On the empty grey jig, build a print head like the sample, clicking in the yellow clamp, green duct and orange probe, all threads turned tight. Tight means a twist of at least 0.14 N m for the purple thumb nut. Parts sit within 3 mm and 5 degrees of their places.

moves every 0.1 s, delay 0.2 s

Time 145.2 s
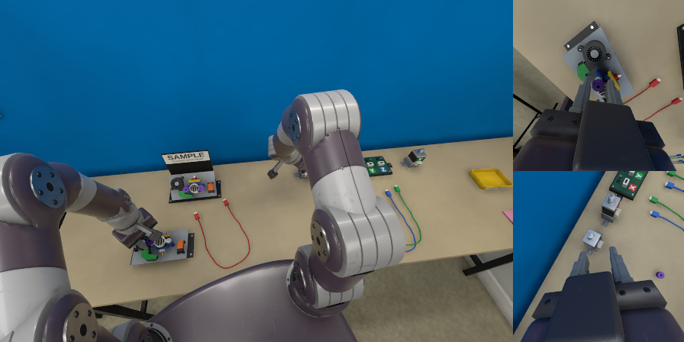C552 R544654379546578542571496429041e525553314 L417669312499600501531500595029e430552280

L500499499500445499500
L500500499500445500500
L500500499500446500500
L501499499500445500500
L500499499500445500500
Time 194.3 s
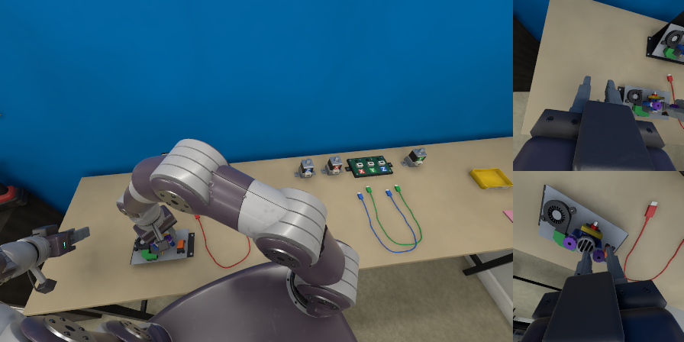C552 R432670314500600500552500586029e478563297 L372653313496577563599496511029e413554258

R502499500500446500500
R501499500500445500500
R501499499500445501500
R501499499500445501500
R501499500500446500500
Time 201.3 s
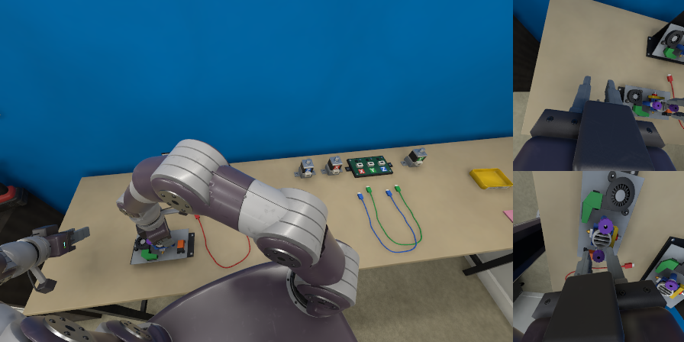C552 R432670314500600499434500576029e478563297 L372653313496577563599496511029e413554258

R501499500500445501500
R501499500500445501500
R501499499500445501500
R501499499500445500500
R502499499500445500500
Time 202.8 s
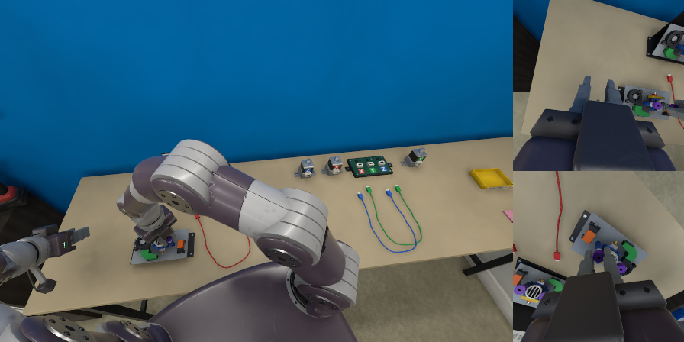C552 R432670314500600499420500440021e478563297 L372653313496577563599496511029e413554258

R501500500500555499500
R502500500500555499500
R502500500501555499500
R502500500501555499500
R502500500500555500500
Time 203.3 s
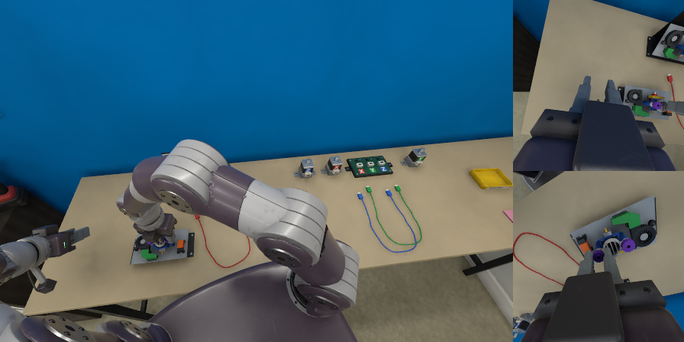C552 R432670314500600500408500539021e478563297 L372653313496577563599496511029e413555258

R502500499500555500500
R502500499500555499500
R502500499500555499500
R502500499500555500500
R502500499500555500500
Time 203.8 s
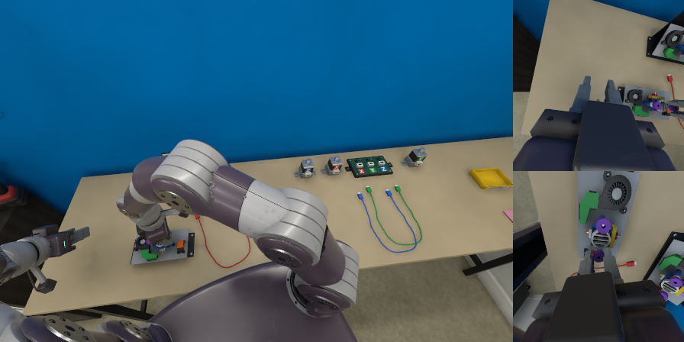C552 R432670314500600500477500597021e478563297 L372653313496577563599496511029e413554258

R502500500500555499500
R502500499500555499500
R502500499500555500500
R502500499500555500500
R502500499500555500500
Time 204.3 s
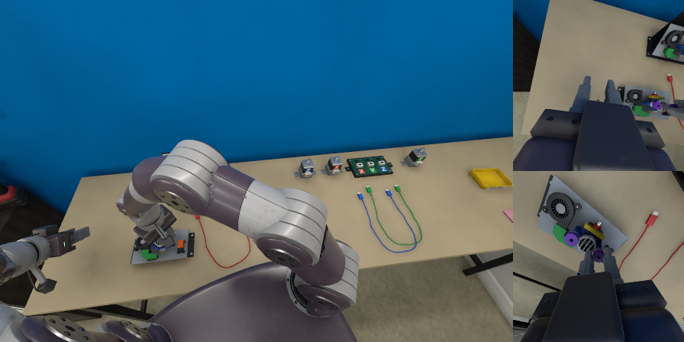C552 R432670314500600500573500569021e478563297 L372653313496577563599496511029e413554258

R502500499500555500500
R502500499500555499500
R502500499500555499500
R502500499500554500500
R502500499500554500500
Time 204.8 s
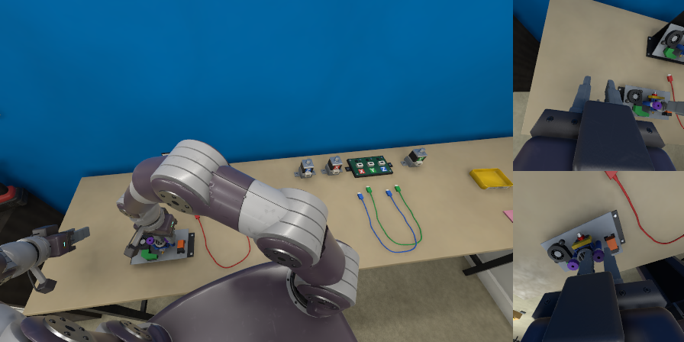C552 R432670314500600500596500471021e478563297 L372653313496577563599496511029e413554258

R502500499500555500500
R502500500500555499500
R502500500500555499500
R501500499500551500500
R501500499500531500500
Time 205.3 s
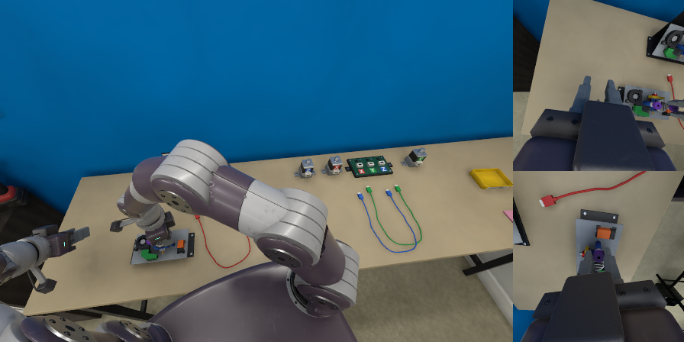C552 R432670314500600499523499403021e478563297 L372653313496577563599496511029e413554258

R501500499500511500500
hold
hold
R502499500500476500508
R502499500500453500500
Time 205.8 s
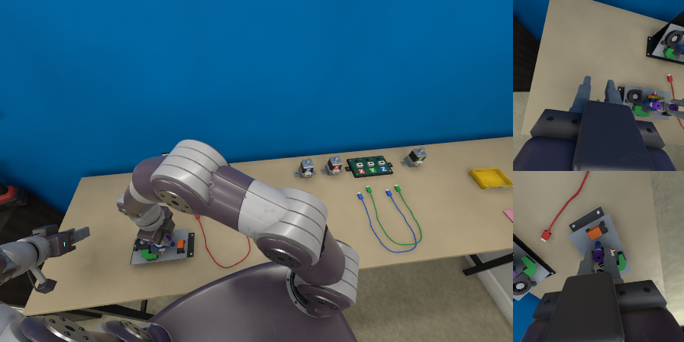C552 R432670314500600499484499401021e478563297 L372653313496577563599496511029e413554258

R501498499500445501500
R501498499500445501500
R501498500500445501500
R501499500500445500500
R501499500500445500500
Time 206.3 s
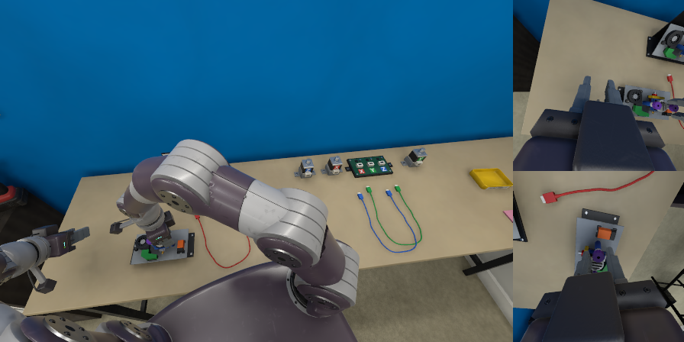C552 R432670314500600500573500432029e478563297 L372653313496577563599496511029e413554258

R501499499500445501500
R501499499500445501500
R501499499500445500500
R501499500500445500500
R501499500500445500500
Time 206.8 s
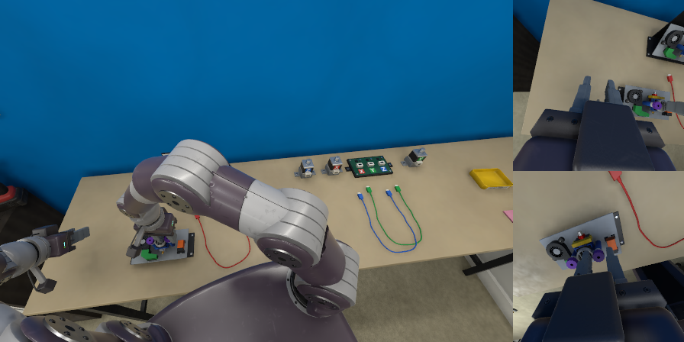C552 R432670314500600500596500529029e478563297 L372653313496577563599496511029e413554258

R501499499500445500500
R501499499499445500500
R502499499499445501500
R502499500500445501500
R501499500500445501500
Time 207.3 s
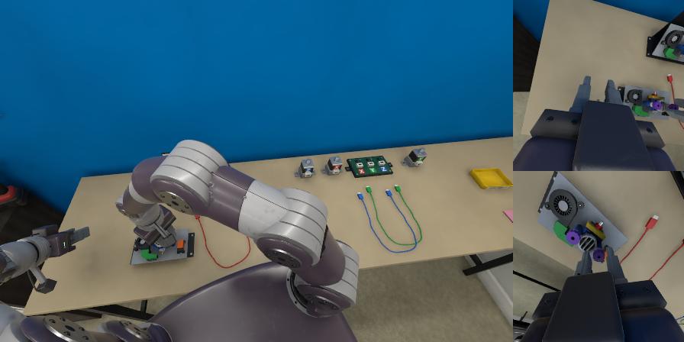C552 R432670314500600499533501595029e478563297 L372653313496577563599496511029e413554258

R501499499500445500500
R501500500501445500500
R501500500500445501500
R502499499500446501500
R502499499500445501500
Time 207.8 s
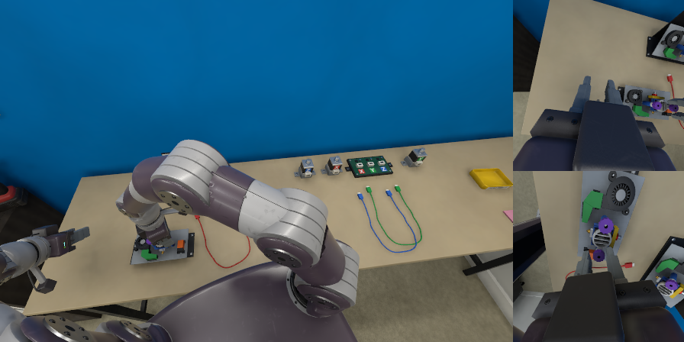C552 R432670314500600500434500575029e478563297 L372653313496577563599496511029e413554258

R501499499500445500500
R501499500500445500500
R501499500500446501500
R501499500500446501500
R502499499500445501500
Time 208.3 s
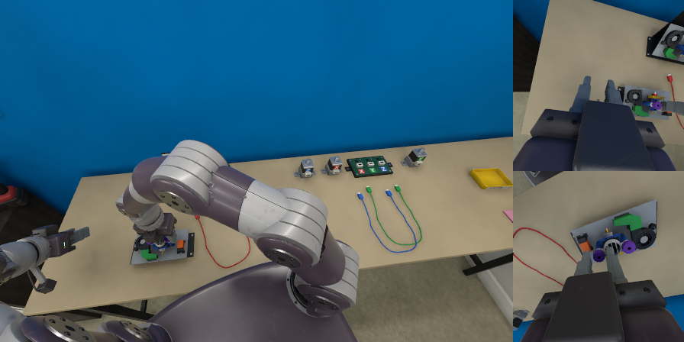C552 R432670314500600499404500471029e478563297 L372653313496577563599496511029e413554258

R501499499500448501500
R501499499500468500500e497498501 Le500500500
R501499500500489500500
hold
hold
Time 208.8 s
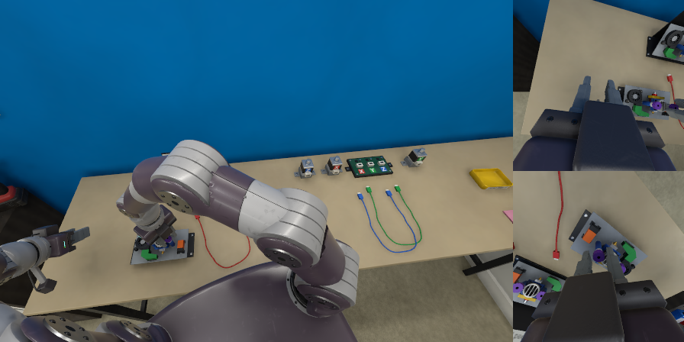C552 R432670314500600500446500416029e477564297 L372654313496577563599496511029e413555258

R502499499500524500490
R502499499500547500500
R501499500500554500500
R501499500500555499500
R501499500500555499500
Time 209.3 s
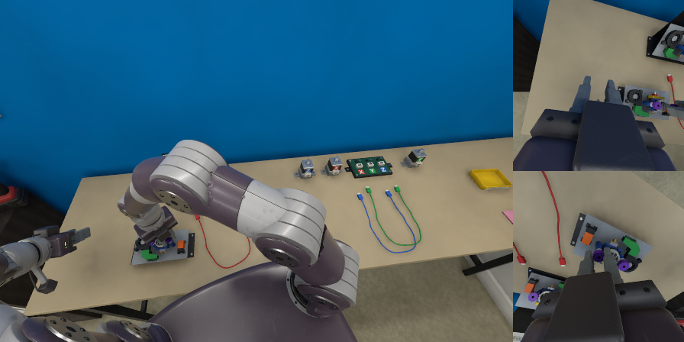C552 R432671314500600499415500448021e477564297 L372654313496577563599496511029e413555258

R501499500501555500500
R502499500501555500500
R502499499500555499500
R502499499500555499500
R502499499500555500500
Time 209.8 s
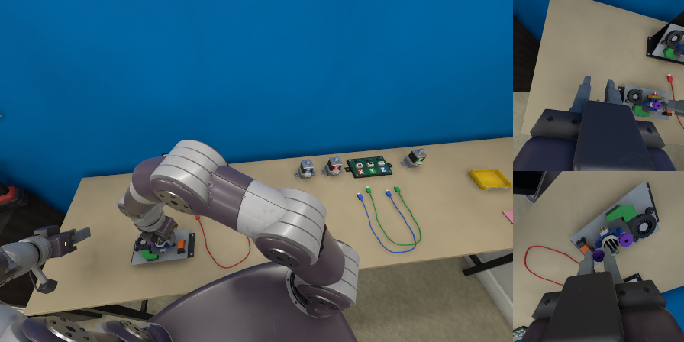C552 R432671314500600500412500548021e477564297 L372654313496577563599496511029e413555258

R501499499500555500500
R501499499500555499500
R501499499500555499500
R501499499500555500500
R501499500500555500500
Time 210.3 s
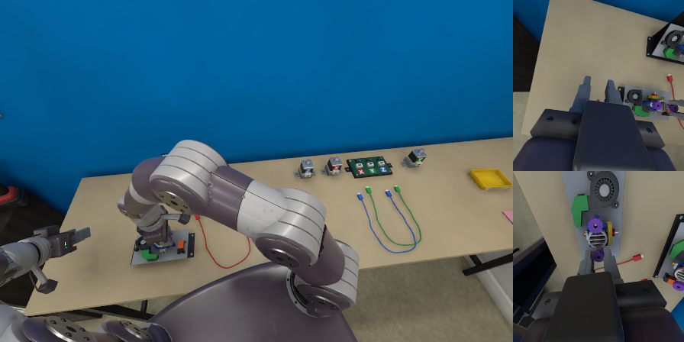C552 R432671314500600500498500600021e477564297 L372654313496577563599496511029e413555257

R501499500500554500500
R501499500500554500500
R501499500500555500500
R502499500500555500500
R502499500500555500500
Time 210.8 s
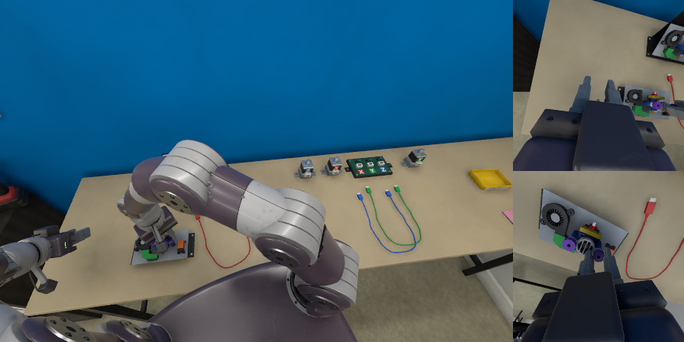C552 R432671314500600499590500543021e477564297 L372654313496577563599496511029e413555258

R502500499500555500500
R502500499501555499500
R502500499500555499500
R501500499500555500500
R501500499500555500500
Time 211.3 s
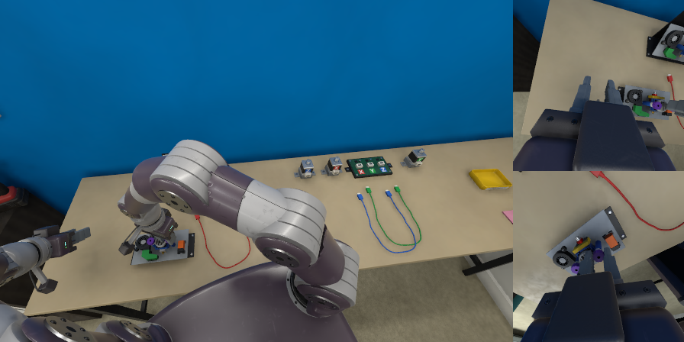C552 R432671314500600500588500452021e477564297 L372654313496577563599496511029e413555258

R502500499500554500500
R502500499500554499500
R502500500500551499500
R502500500500532500500
R501500500500511500500
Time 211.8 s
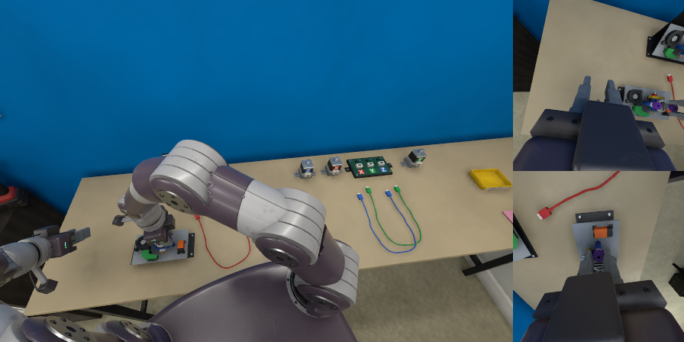C552 R432671314500600499504499400021e477564297 L372654313496577563599496511029e413555258

hold
hold
R501499499500476500508
R501499499500453501500
R501499499500446501500
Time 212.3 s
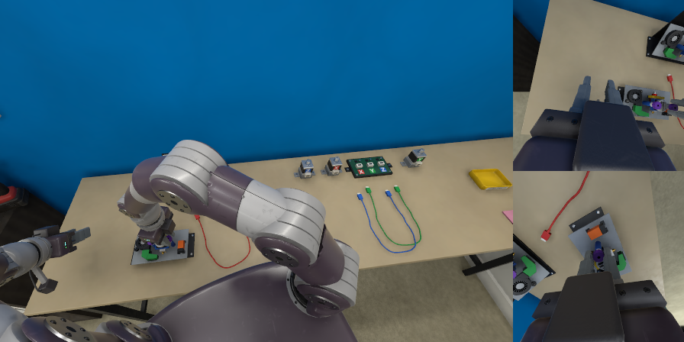C552 R432671314500600499490499401021e477564297 L372654313496577563599496511029e413555258

R502498500500445501500
R502498500500445501500
R501499500500445500500
R501499499500445500500
R501499499500445501500
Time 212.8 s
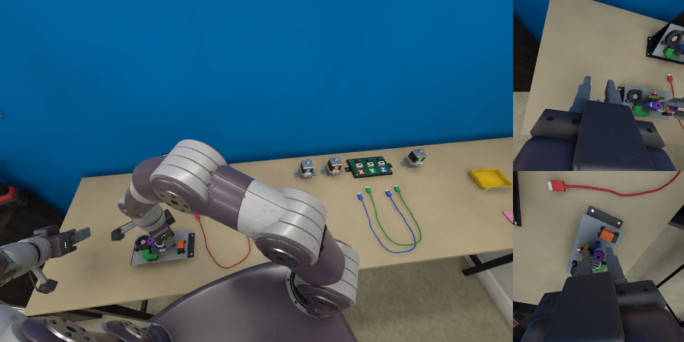C552 R432671314500600499580500440029e477564297 L372654313496577563599496511029e413555258

R501499499500445501500
R501499500500445500500
R501499500500445500500
R502499499500445501500
R502499499500445501500
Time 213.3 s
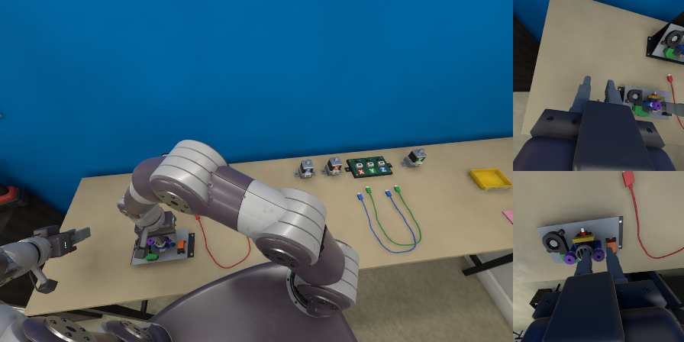C552 R432670314500600500592500539029e477564297 L372654313496577563599496511029e413555258

R501500500500445500500
R501500500500446500500
R501499499500446500500
R501499499500445500500
R501499499500444501500
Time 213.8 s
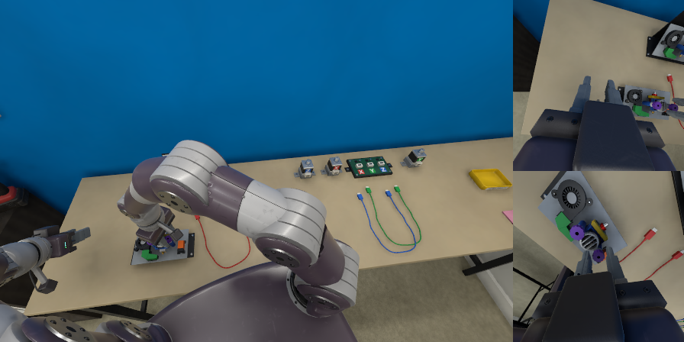C552 R432671314500600500513500599029e477564297 L372654313496577563599496511029e413555258

R502499500500445501500
R502499500500445500500
R501499499500445500500
R501499499500445501500
R501499500500445501500
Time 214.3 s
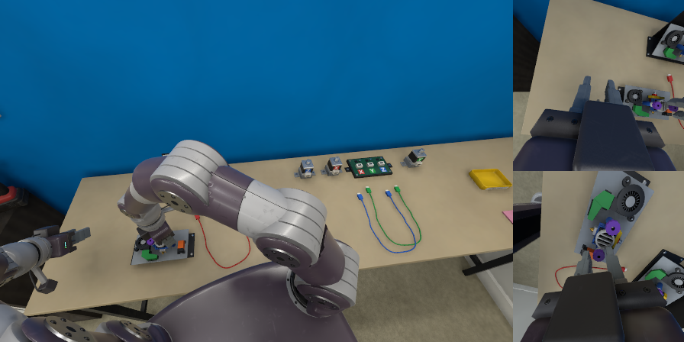C552 R432671314500600499414501551029e477564297 L372654313496577563599496511029e413555258

R502499500500449500500
R502499499500469500500
R501499499500489501500
hold
hold
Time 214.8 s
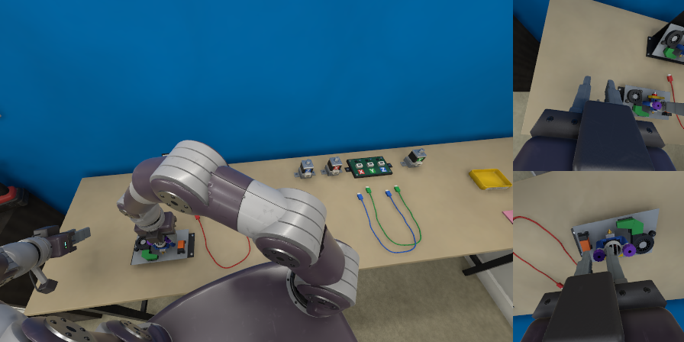C552 R432670314500600500401500484029e477564297 L372654313496577563599496511029e413555258

R501500500500523500490
R501500500500545499500
R502499500500551499500
R502499499500551500500
R501499499500552500500
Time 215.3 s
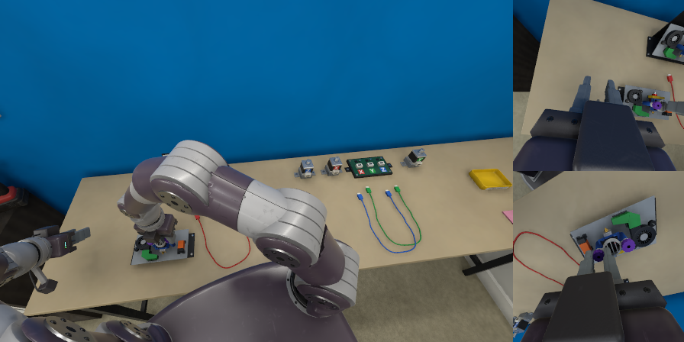C552 R432671314500600499404501526021e477564297 L372654313496577563599496511029e413555258

R501499499500552500500
R501499499500552499500
R501499499500552499500
R501499499500552500500
R501499499500552500500
